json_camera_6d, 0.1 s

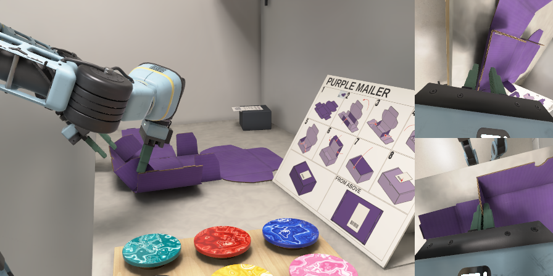R -163 73 1032, -32 93 16, -26 -25 93, 2. L -278 32 1164, 60 72 34, 76 -65 3, 25. Base. Camera 397, -4 -96 -26
{"right": {"position": [-0.163, 0.073, 1.032], "rotation": [-0.909, -0.261, -0.326, -0.263, -0.249, 0.932], "gripper": 0.002}, "left": {"position": [-0.278, 0.032, 1.164], "rotation": [-0.247, -0.243, 0.938, 0.763, -0.645, 0.033], "gripper": 0.025}, "base": [0.000, 0.000, 0.000]}

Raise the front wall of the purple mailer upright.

{"right": {"position": [-0.163, 0.074, 1.032], "rotation": [-0.908, -0.263, -0.327, -0.265, -0.246, 0.932], "gripper": 0.000}, "left": {"position": [-0.263, 0.052, 1.173], "rotation": [-0.246, -0.236, 0.940, 0.765, -0.643, 0.039], "gripper": 0.013}, "base": [0.000, 0.000, 0.000]}
